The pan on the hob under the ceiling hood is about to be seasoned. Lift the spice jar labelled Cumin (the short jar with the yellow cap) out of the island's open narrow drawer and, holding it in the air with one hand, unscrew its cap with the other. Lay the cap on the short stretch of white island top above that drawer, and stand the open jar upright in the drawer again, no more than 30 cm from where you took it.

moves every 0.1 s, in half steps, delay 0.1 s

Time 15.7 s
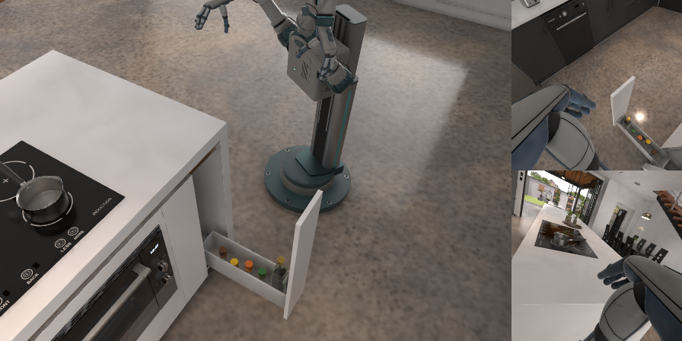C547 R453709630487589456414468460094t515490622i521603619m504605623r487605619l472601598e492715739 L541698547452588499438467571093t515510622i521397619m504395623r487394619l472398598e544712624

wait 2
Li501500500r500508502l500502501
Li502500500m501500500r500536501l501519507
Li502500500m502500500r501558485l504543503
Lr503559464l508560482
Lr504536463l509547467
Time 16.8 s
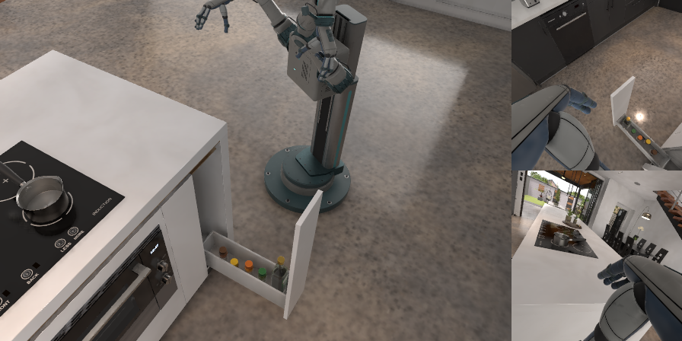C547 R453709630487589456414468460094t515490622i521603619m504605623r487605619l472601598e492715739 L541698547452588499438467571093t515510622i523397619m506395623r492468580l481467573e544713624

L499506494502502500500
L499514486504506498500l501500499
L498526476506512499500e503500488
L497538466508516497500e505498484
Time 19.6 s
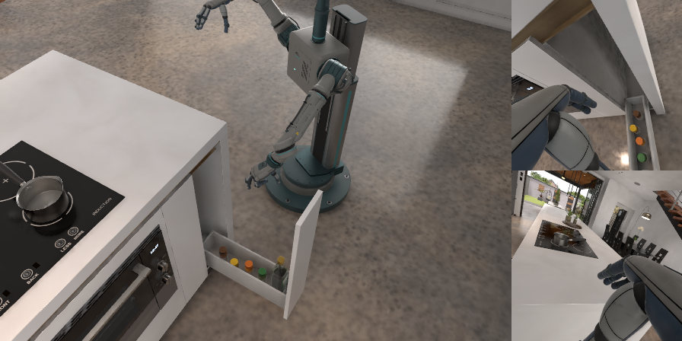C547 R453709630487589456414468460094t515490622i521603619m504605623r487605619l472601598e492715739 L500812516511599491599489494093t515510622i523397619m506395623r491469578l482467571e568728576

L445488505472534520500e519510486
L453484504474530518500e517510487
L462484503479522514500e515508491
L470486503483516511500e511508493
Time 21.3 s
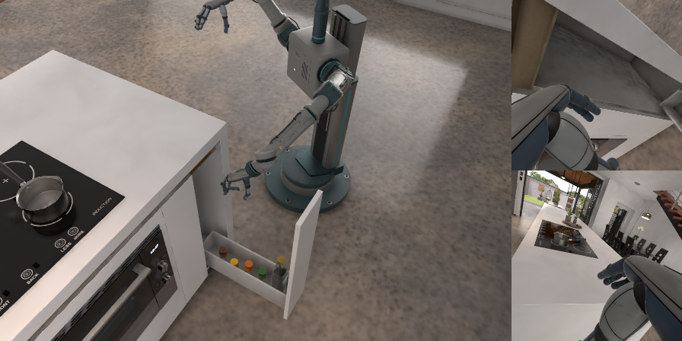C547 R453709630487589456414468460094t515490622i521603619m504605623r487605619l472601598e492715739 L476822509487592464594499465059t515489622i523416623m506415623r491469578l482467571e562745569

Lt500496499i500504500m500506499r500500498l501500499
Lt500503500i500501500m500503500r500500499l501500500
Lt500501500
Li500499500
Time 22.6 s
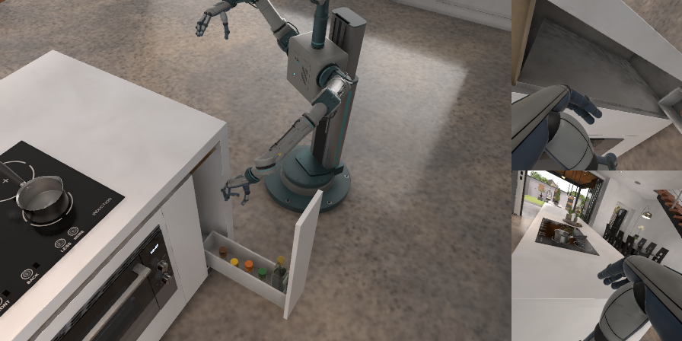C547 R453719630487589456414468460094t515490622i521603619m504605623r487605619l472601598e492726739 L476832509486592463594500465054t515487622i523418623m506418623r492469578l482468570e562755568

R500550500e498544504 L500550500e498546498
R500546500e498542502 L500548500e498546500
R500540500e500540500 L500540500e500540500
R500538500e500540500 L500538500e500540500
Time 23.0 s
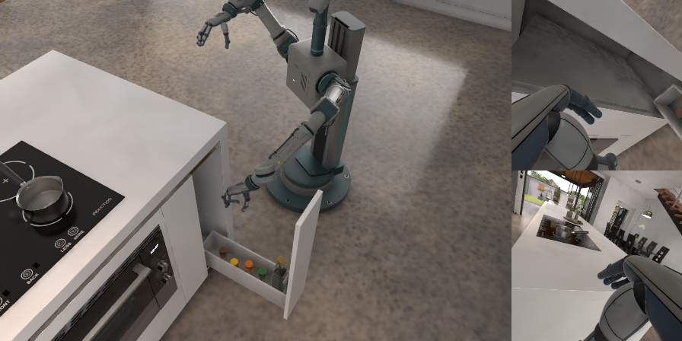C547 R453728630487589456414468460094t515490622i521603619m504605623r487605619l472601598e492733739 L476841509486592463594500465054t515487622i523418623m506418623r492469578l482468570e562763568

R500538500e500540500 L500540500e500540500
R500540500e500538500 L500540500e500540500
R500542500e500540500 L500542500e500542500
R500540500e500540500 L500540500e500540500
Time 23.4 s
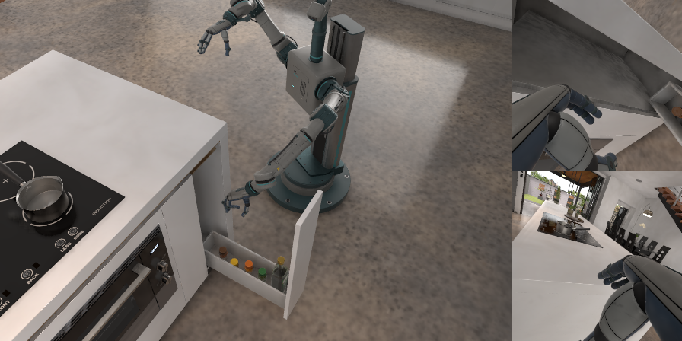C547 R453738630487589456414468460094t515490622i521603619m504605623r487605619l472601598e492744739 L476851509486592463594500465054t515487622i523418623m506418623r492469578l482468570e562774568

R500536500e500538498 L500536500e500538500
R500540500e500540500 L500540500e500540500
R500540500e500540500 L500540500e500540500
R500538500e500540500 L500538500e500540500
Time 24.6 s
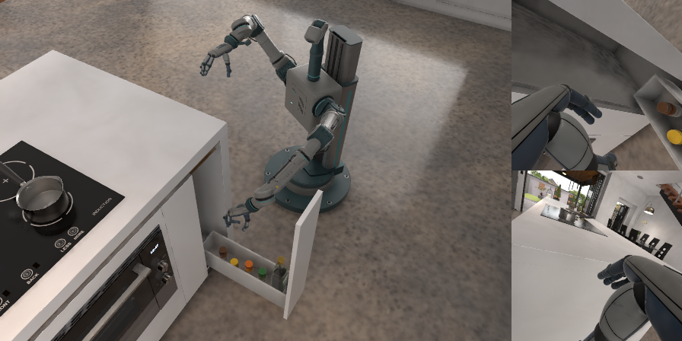C547 R453764630487589456414468460094t515490622i521603619m504605623r487605619l472601598e492770739 L476877509486592463594500465054t515487622i523418623m506418623r492469578l482468570e562800568

R500538500e500538500 L500538500e500538500
R500538500e500538500 L500536500e500538500
R500538500e500538500 L500538500e500538500
R500536500e500538500 L500538500e500538500
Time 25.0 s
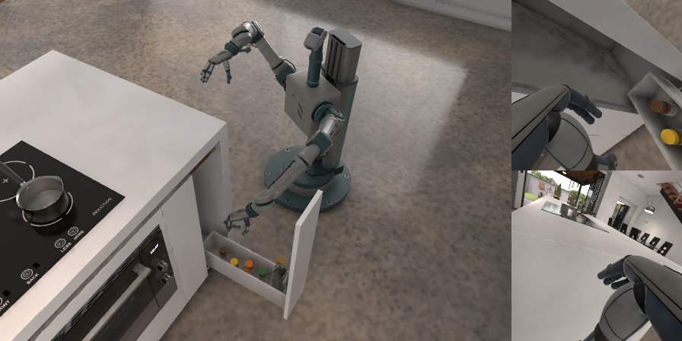C547 R453773630487589456414468460094t515490622i521603619m504605623r487605619l472601598e492779739 L476886509486592463594500465054t515487622i523418623m506418623r492469578l482468570e562809568

R500538500e500538500 L502540500e500538500
R500540500e500540500 L500538500e500538500
R500540500e500540500 L500538500e500540500
R500540500e500540500 L500540500e500540500
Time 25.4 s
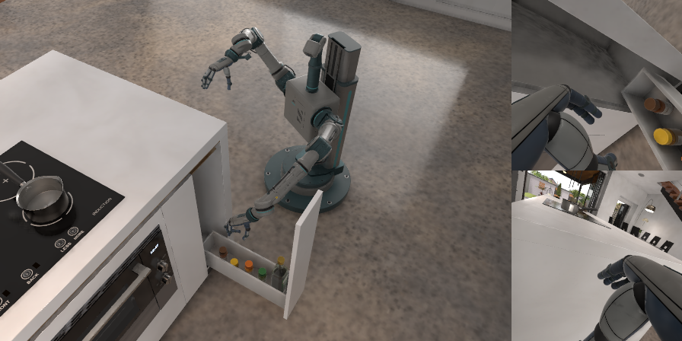C547 R453781630487589456414468460094t515490622i521603619m504605623r487605619l472601598e492787739 L476894509486592463594500465054t515487622i523418623m506418623r492469578l482468570e562817568

R500540500e500540500 L500540500e500540500
R500538500e500538500 L500538500e500540500
R500538500e500538500 L500538500e500540500
R500540500e500540500 L500540500e500540500
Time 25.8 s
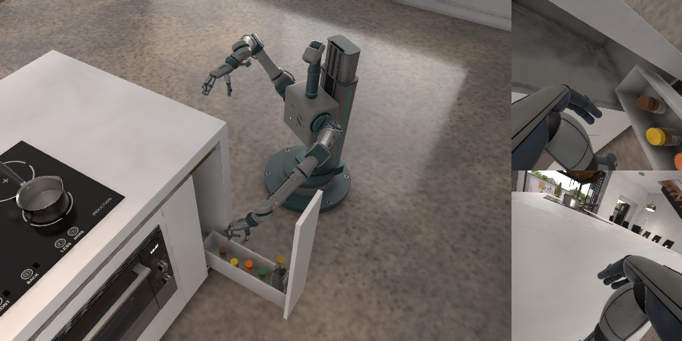C547 R453789630487589456414468460094t515490622i521603619m504605623r487605619l472601598e492794739 L476902509486592463594500465054t515487622i523418623m506418623r492469578l482468570e562824568

R500540500e500540500 L500540500e500540500
R500538500e500540500 L500538500e500540500
R500538500e500540500 L500538500e500540500
R500540500e500540500 L500540500e498540500
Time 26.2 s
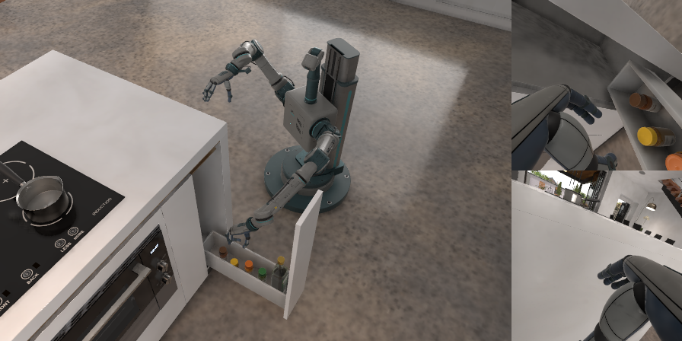C547 R453799630487589456414468460094t515490622i521603619m504605623r487605619l472601598e492805739 L476912509486592463594500465054t515487622i523418623m506418623r492469578l482468570e562835568

R500538500e502538498 L500538500e500538502
R500532500e502538496 L500532500e500536502
R500524500e502532496 L500524500e502530502
R500518500e502520498 L500516500e500520500
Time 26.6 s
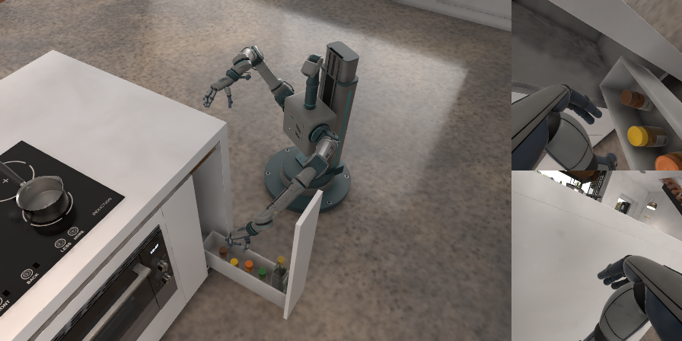C547 R453806630487589456414468460094t515490622i521603619m504605623r487605619l472601598e492813739 L476920509486592463594500465054t515487622i523418623m506418623r492469578l482468570e562843568

R500512500e500512500 L500510500e500512500
Le500506498
R500502500
hold
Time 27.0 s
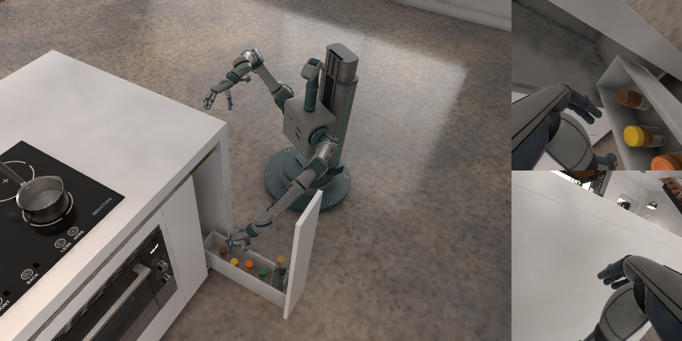C547 R453808630487589456414468460094t515490622i521603619m504605623r487605619l472601598e492814739 L476921509486592463594500465054t515487622i523418623m506418623r492469578l482468570e563844568

hold
L490530495498516502500
L483556492496530504500
L485572491496530504500
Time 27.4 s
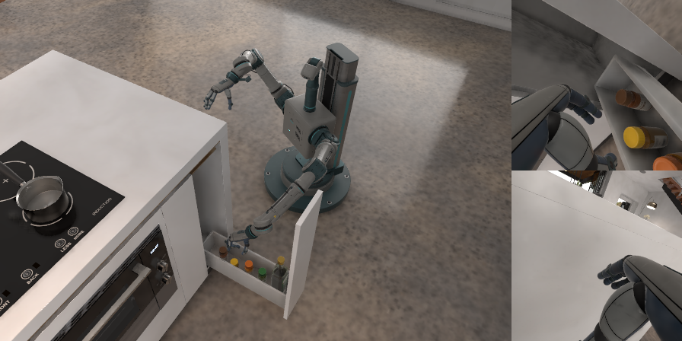C547 R453808630487589456414468460094t515490622i521603619m504605623r487605619l472601598e492814739 L474927508481591464589500455054t515487622i523418623m506418623r492469578l482468570e560852567

L487570493496524504500
L492566495498514502500
L496558498
L498546500
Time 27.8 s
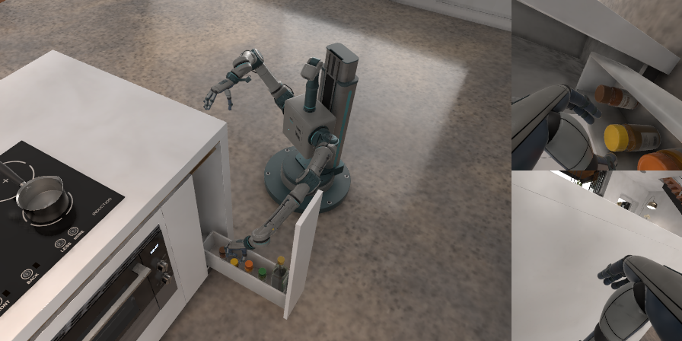C547 R453808630487589456414468460094t515490622i521603619m504605623r487605619l472601598e492814739 L472941507476590464583500444054t515487622i523418623m506418623r492469578l482468570e555867566

L500538500
L498520500
hold
hold
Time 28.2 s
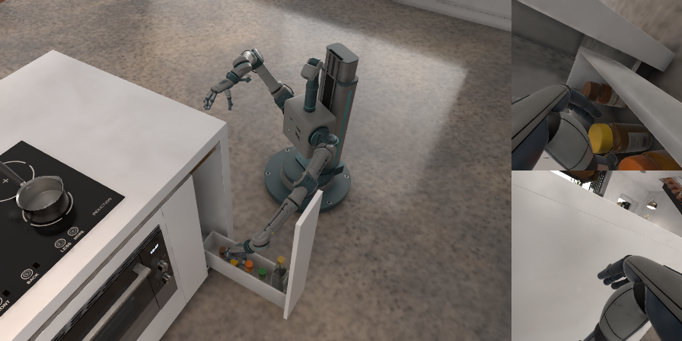C547 R453808630487589456414468460094t515490622i521603619m504605623r487605619l472601598e492814739 L472946507476590464583500444054t515487622i523418623m506418623r492469578l482468570e554871567

hold
L502500498t500488500i500512500m500511500
L502500496
Li500505500m500506500
L500498500t500505500i500501500
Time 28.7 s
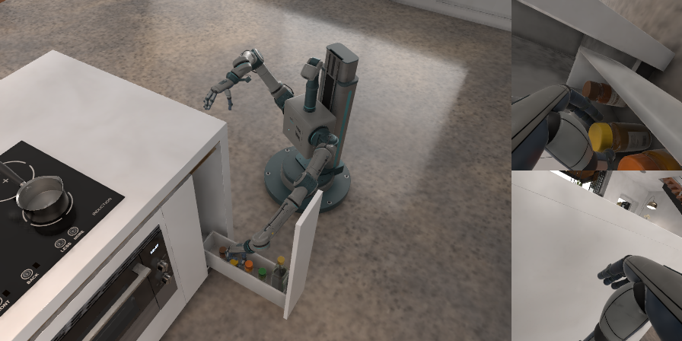C547 R453808630487589456414468460094t515490622i521603619m504605623r487605619l472601598e492814739 L472946506476590464583500445035t515478622i523428623m506428623r492469578l482468570e554871567

L500492502t500500499i500503500m500503499r500500498l501500499
L502484502t501491497i499509499m500509498r500501496l501501496
L504464504t501485496i499510498m500510497r500501496l502501496
L504440504r500501496l502501496
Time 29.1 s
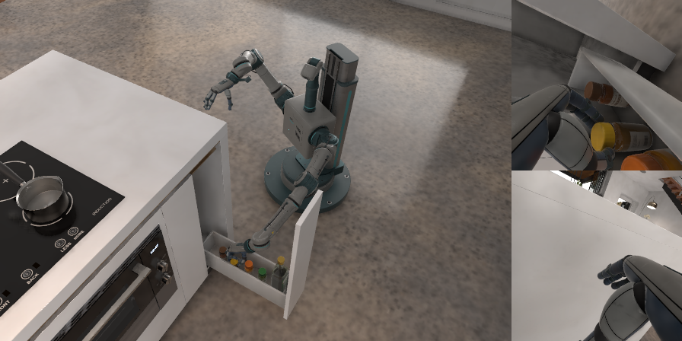C547 R453809630487589456414468460094t515490622i521603619m504605623r487605619l472601598e492815739 L473944507476590464583500444034t516479622i523431623m506430623r492469576l482468568e556867566

L504418504t500486497i499509499m500508498r500501496l502501496
L502410502498500500500r500501496l501501496
L502406500r500501496l501501496
L502408500r500501496l501500497
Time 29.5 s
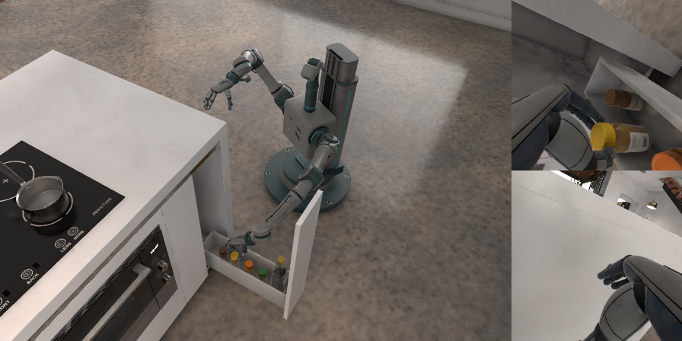C547 R453808630487589456414468460094t515490622i521603619m504605623r487605619l472601598e492815739 L473926507476590463583500445033t515479622i523432623m506431623r492471571l483470562e560854566

L502406498t500488497i500506498m500506498r500501496l501500497
L504408496t500491498i500505499m500505499r500501496l500500498
L504414496t500492499i500504499m500504499r500501496
L504428496t500489498i499505499m500506498r500500496l500499499
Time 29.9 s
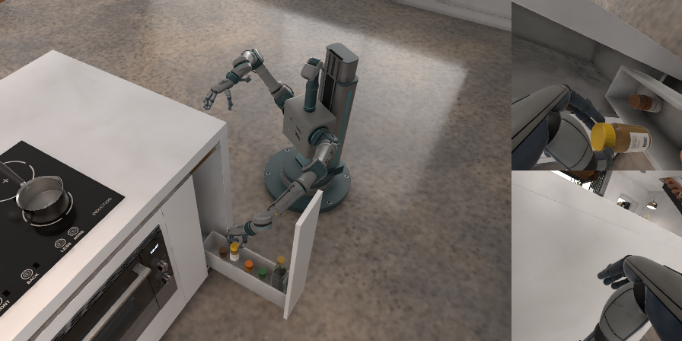C547 R453808630487589456414468460094t515490622i521603619m504605623r487605619l472601598e492815739 L474906507476590463583500444033t515479622i524432623m506431623r492472567l483470559e562845568

L502460498i499506499
L500488500l500499499
Lt501488497r499499498
hold
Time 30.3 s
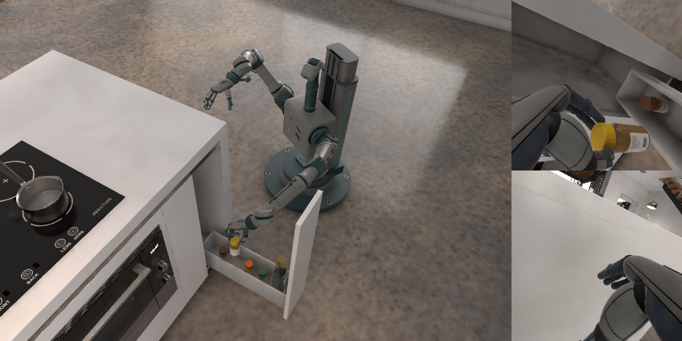C547 R453809630487589456414468460094t515490622i521603619m504605623r487605619l472601598e492815739 L474899507476590464583500444033t515480622i524432623m506431623r492472565l483469557e562844569

hold
Lt500490498r500500498
hold
hold
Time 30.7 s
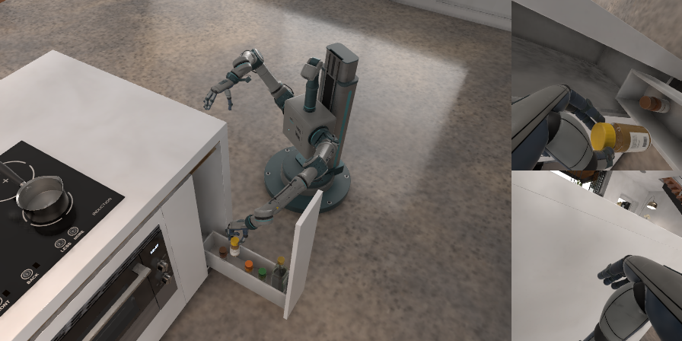C547 R453808630487589456414468460094t515490622i521603619m504605623r487605619l472601598e492814739 L474899507476590464583500444033t516479622i524432623m506431623r492471564l483469556e562844569

hold
L500498500
R500496500 L500494500e496490504
R500490500 L500488500e496484504
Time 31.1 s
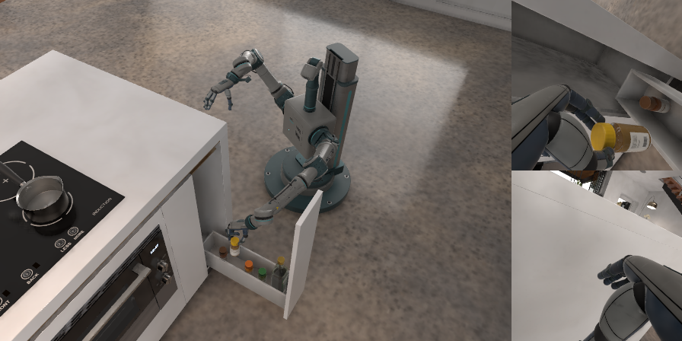C547 R453808630487589456414468460094t515490622i521603619m504605623r487605619l472601598e492814739 L474898507476590464583500444033t515480622i524432623m506431623r492471564l483469556e562843569

R502482502e500484500 L500480500e500480502
R500476500e500478500 L502476500e502476500
R500470500e500470500 L502470500e502470500
R500464500e500464500 L500464500e500464500
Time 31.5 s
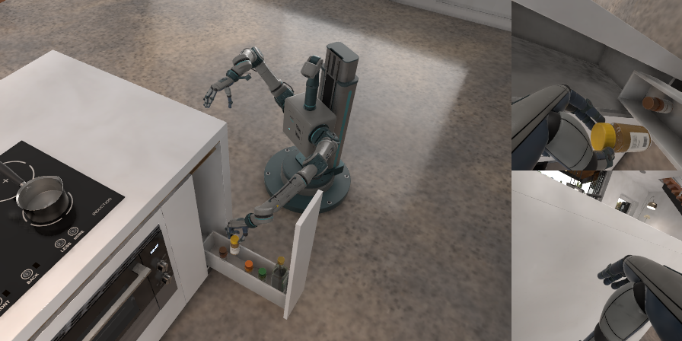C547 R453804630487589456414468460094t515490622i521603619m504605623r487605619l472601598e492809738 L474894507475590464583500444033t515480622i524432623m506431623r492471564l483469556e562838569

R500458500e500460500 L500460500e500460500
R500454500e502456498 L500452500e500456500
R502448500e502456496 L500446500e500456502
R500450500e502458496 L500450500e500456502
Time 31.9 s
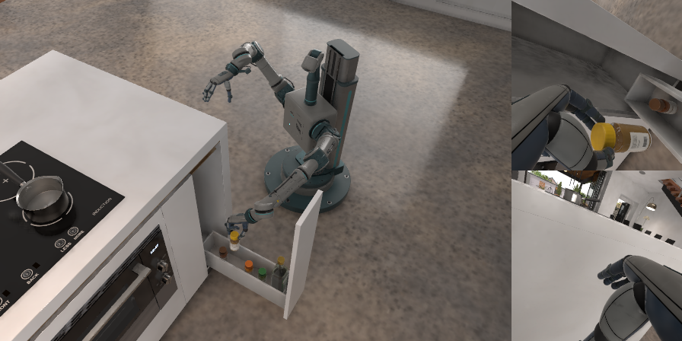C547 R453794630487589456414468460094t515490622i521603619m504605623r487605619l472601598e493800738 L474884507476590464583500444033t515480622i524432623m506431623r492471564l483469556e562828569

R500458502e500460500 L500458500e500458500
R500464500e500460502 L500462500e500460500
R500462500e500460502 L500460500e500460500
R500460500e500460500 L500460500e500460500
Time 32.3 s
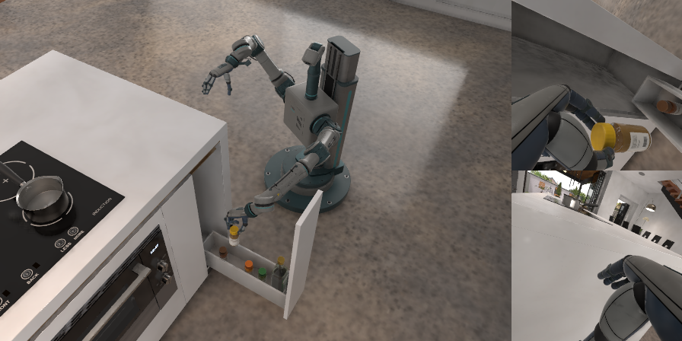C547 R453785630487589456414468460094t515490622i521603619m504605623r487605619l472601598e493791738 L474874507476590464583500444033t515480622i524432623m506431623r492471564l483469556e562819569

R500458502e500460500 L500458500e502460500
R500458500e500458500 L500456500e502458500
R500456500e500458500 L502456500e500458500
R500460500e500460500 L500458500e500458500
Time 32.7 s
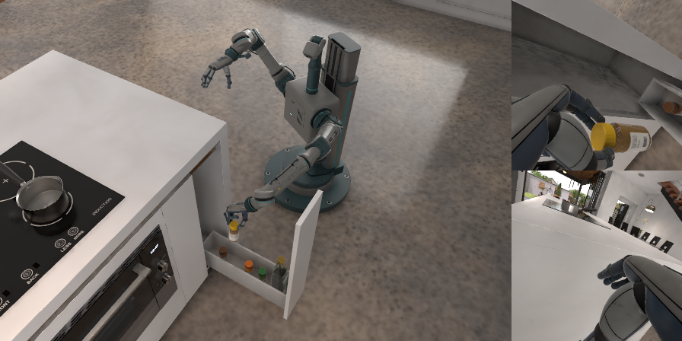C547 R453775630487589456414468460094t515490622i521603619m504605623r487605619l472601598e493782738 L474865507476590464583500444033t515480622i524432623m506431623r492471564l483469556e562810569

R500462500e500460502 L500460502e500458500
R500458500e500460500 L500458502e500458500
R500458500e500460500 L500458500e500458500
R500460500e500460502 L500460500e500460500
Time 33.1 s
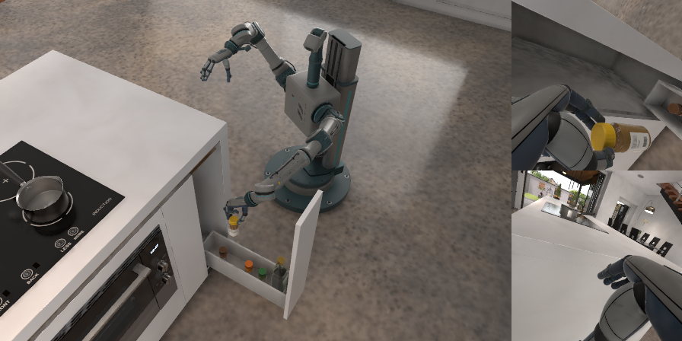C547 R453766630487589456414468460094t515490622i521603619m504605623r487605619l472601598e493772738 L474856507476590464583500444033t515480622i524432623m506431623r492471564l483469556e562801569

R500462502e500460502 L500462500e500460500
R500458502e500460500 L500456500e500458500
R500458500e500460500 L500456500e500460500
R500460500e500460500 L500458500e500460500
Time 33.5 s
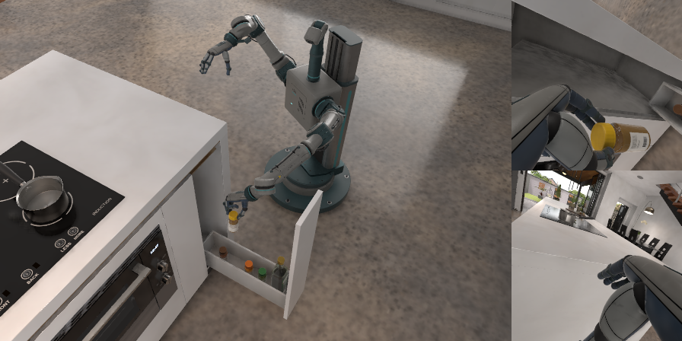C547 R453757630487589456414468460094t515490622i521603619m504605623r487605619l472601598e493764738 L474847507476590464583500444033t515480622i524432623m506431623r492471564l483469556e562792569

R500462500e500460500 L500462500e500460500
R500462500e500460500 L500460500e500460500
R500462500e500460502 L500462500e500460500
R502458500e500460500 L500458500e500458500
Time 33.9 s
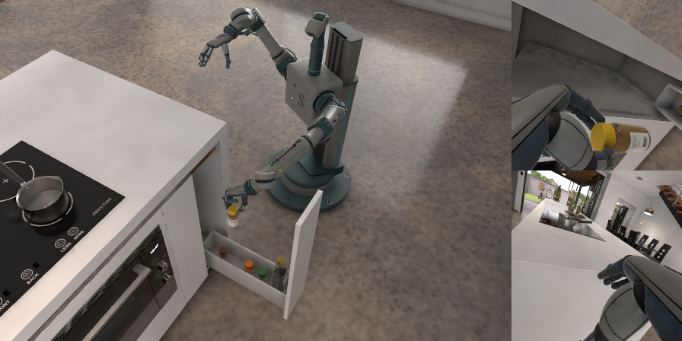C547 R453749630487589456414468460094t515490622i521603619m504605623r487605619l472601598e493755738 L474838507476590464583500444033t515480622i524432623m506431623r492471564l483469556e562783569

R500458500e500460500 L502458500e502458500
R500458500e500460500 L502456500e502458500
R500460500e500460502 L500460500e500460500
R500462500e500460502 L500460500e500460500
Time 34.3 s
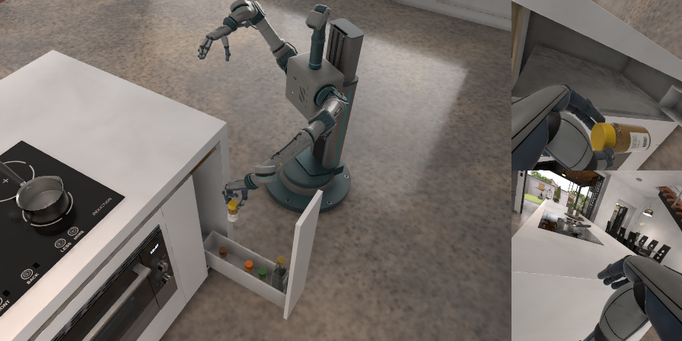C547 R453739630487589456414468460094t515490622i521603619m504605623r487605619l472601598e493746738 L474829507476590464583500444033t515480622i524432623m506431623r492471564l483469556e562774569

R500460502e500460502 L500458500e500458500
R502456502e500458500 L500456500e500458500
R500456500e500458500 L500456500e500458500
R500458500e500458500 L500458500e500458500
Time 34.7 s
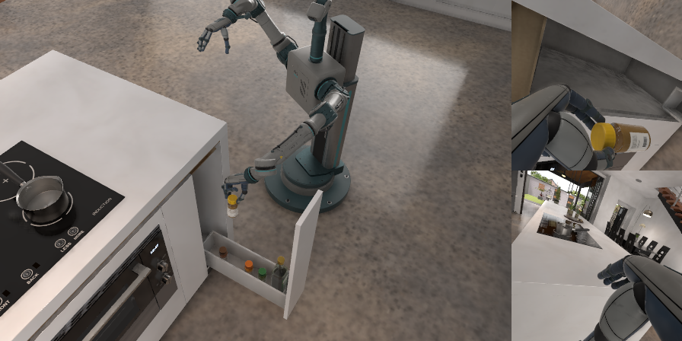C547 R453730630487589456414468460094t515490622i521603619m504605623r487605619l472601598e493737738 L474820507476590464583500444033t515480622i524432623m506431623r492471564l483469556e562765569

R500460500e500458500 L500458500e500458500
R500458500e500458500 L500458502e500458500
R500458500e500458500 L500458502e500458500
R502460500e500458500 L500458500e500458500
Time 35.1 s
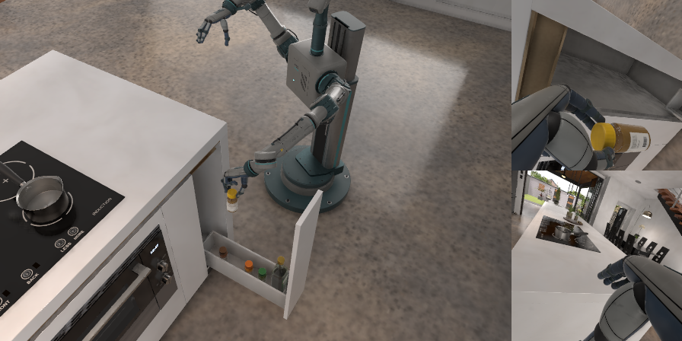C547 R453721630487589456414468460094t515490622i521603619m504605623r487605619l472601598e493727738 L474811507476590464583500444033t515480622i524432623m506431623r492471564l483469556e562756569

R500460500e500458502 L500458500e500458500
R500462502e500460502 L500460500e500458500
R500468502e498462504 L500466500e500462500
R500474500e498468504 L500474500e500466498
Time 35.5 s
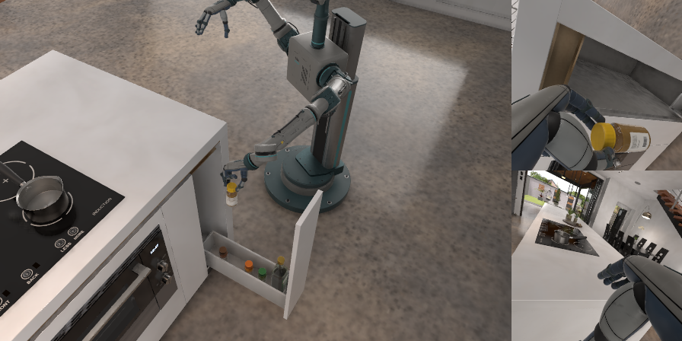C547 R453713630487589456414468460094t515490622i521603619m504605623r487605619l472601598e493718738 L474802507476590464583500444033t515480622i524432623m506431623r492471564l483469556e562747569

R500480500e498478502 L500480500e502476500
R500486500e500488500 L502486500e502486500
hold
L500496500
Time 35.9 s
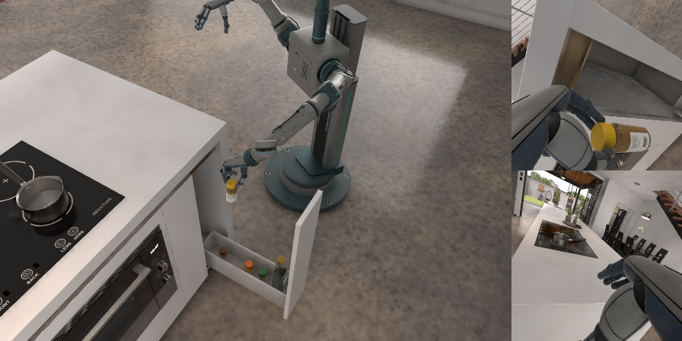C547 R453709630487589456414468460094t515490622i521603619m504605623r487605619l472601598e492715739 L474799507476590464583500444033t515480622i524432623m506431623r492471564l483469556e562743569

hold
hold
hold
L502494502
L507484507
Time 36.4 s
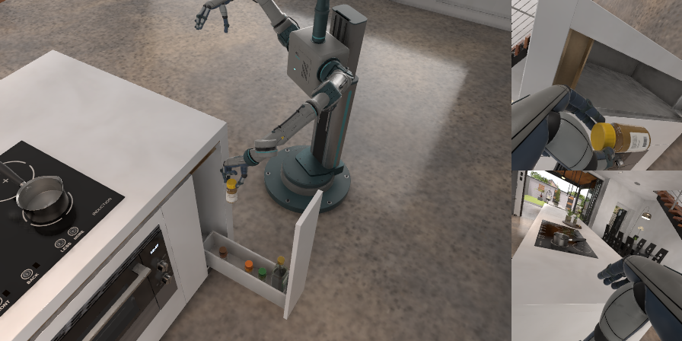C547 R453709630487589456414468460094t515490622i521603619m504605623r487605619l472601598e492715739 L474799507476590464583500444033t515480622i524432623m506431623r492471564l483469556e562743569

L517466512
L528446521502502498500e542470500
L538428529e560468497
L545418536502502496500e566466502
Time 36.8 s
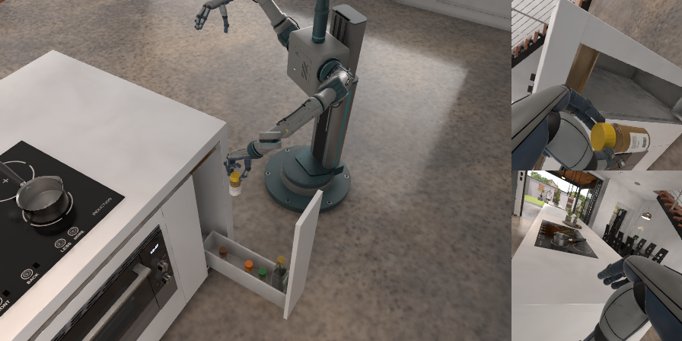C547 R453709630487589456414468460094t515490622i521603619m504605623r487605619l472601598e492715739 L480788511476590465583500444033t515480622i524432623m506431623r492471564l483469556e571737569

L551410542504504496500e570470504
L552410545504504496500e568480504
L553414543502504496500e564486504
L545430536502502496500e550494504
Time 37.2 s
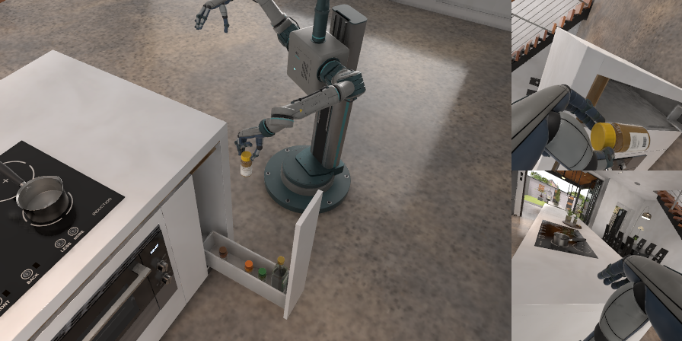C547 R453709630487589456414468460094t515490622i521603619m504605623r487605619l472601598e492715739 L491770521477592467581500441033t515480622i524432623m506431623r492471564l483469556e587732570

L532452525e532498503
L515476513
hold
hold
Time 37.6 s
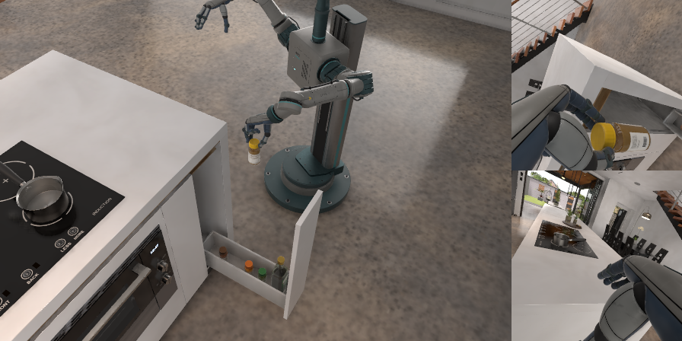C547 R453709630487589456414468460094t515490622i521603619m504605623r487605619l472601598e492715739 L495763524477592468581499441033t515480622i524432623m506432623r492471564l483469556e591732571

hold
L502498500
R504508500492500495500t500512500i500489503m500488500r500488500l500492504 L499486516
R510524497479500488500 L490462541
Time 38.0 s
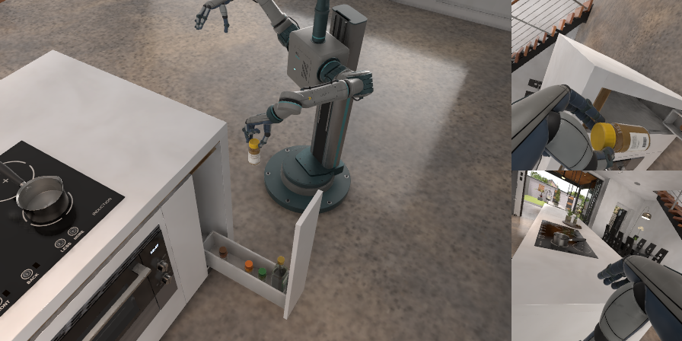C547 R454709629488588454414468461094t515493622i521601620m504602623r488602620l472600600e492716739 L495762525478592469581500441033t515480622i524432623m506432623r492471564l483469556e592731571

R512538499471500481500t500510500i500490503m500489500r500490499l501492504 L482442565
R514540501468500479500i500499500m500499500r500496499 L479434577
R514540497468500479500t501520499i500491501m500493500r500496500l500496501 L481436579
R516540495469498481500t500503500i500497501m500496500l500498501 L481440579
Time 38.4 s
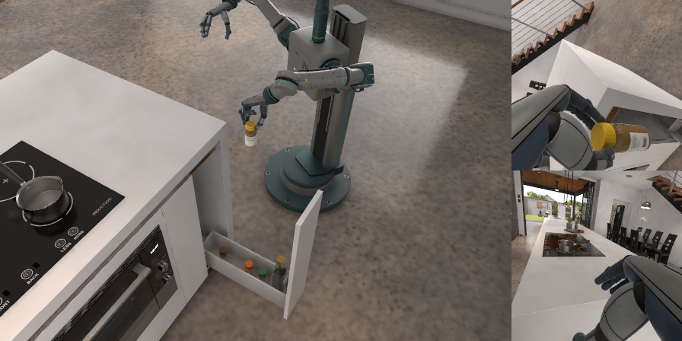C547 R457717628500576435409473468070t515507622i521591622m504592623r488591619l472591603e487724748 L490749541478592468581499441033t515480622i524432623m506432623r492471564l483469556e592724577

R516542495467498481500t500505500i500496501 L479444582
R514542497468500479500t500493500i500502500l500499500 L476450588e492476521
R514542497468500479500i500501500l500499500 L476458592e493490507
R515542493468500479500 L476468594e490498501
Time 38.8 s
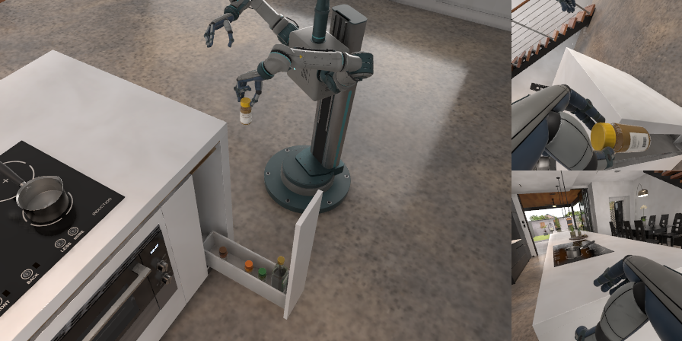C547 R460726627510557419406479473067t515507622i521589623m504589623r488590620l472589604e483733755 L485738560478592469581499441033t515480622i524432623m506432623r492471564l483469556e591718581

R515544493470500479500l500499501 L476478596e486502497
R514544495470500479500 L475488598e482502496
R516542495468500479500l501500500 L475494598e478502496
R517544493468498479500l500501500 L475498600e472502496
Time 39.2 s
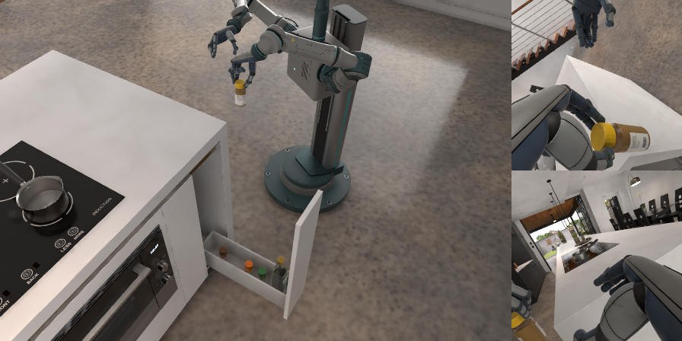C547 R464735625518534408403488477068t515506622i521589623m504589623r488590620l472589604e480742760 L479734582478592469581499441033t515480622i524432623m506432623r492471564l483469556e587719581

R517542493469500481500 L476500594e472496504
R517542493469500481500 L476500588e474486518
R517538487469500481500 L481500579
R516532475475500484500 L485500563
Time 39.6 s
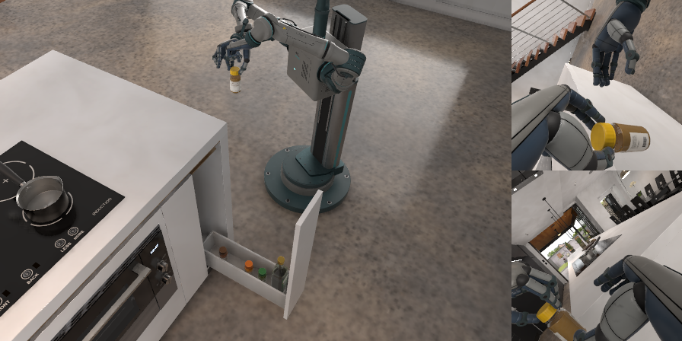C547 R468743623521509403402497478068t515506622i521589623m504589623r488590620l472589604e477752760 L474734601478592469581499441033t515480622i524432623m506432623r492471564l483469556e582716584

R518524459483500488500 L490500543
R514512449 L496500518
R510502457
R506500480498500500500
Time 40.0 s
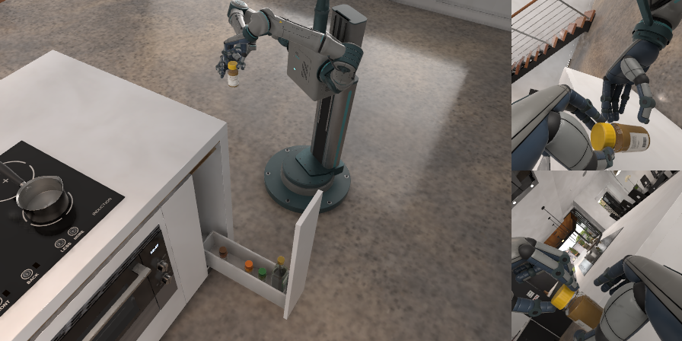C547 R471745614522501402402500478068t515506622i521589623m504589623r488590620l472589604e471753750 L472734607478592469581499441033t515480622i524432623m506432623r492471564l483469556e580714587

hold
hold
hold
R501498484t500503500i500498500m500498500r500498500l500498501 Lt501489498
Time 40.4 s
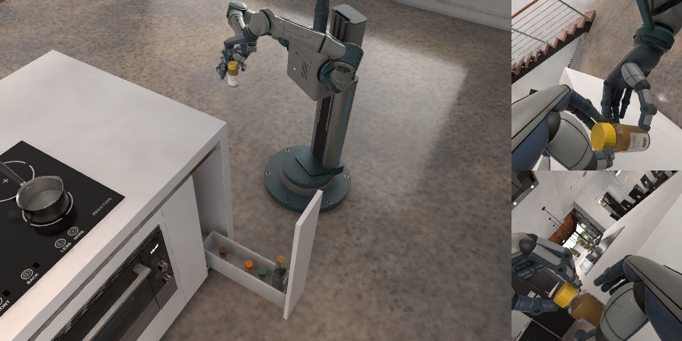C547 R471745613522500402402500478068t515506622i521589623m504589623r488590620l472589604e471753749 L472734607478592469581499441033t515480622i524432623m506432623r492471564l483469556e580714586

R500498472t500505500i500495500m500495500r500495500l500496501
R500498474t500505500i500495500l500496501
R502498482i500495500m500495500r500495500l500497501
R501498492t500502500i500494500m500495500r500495500l500500501
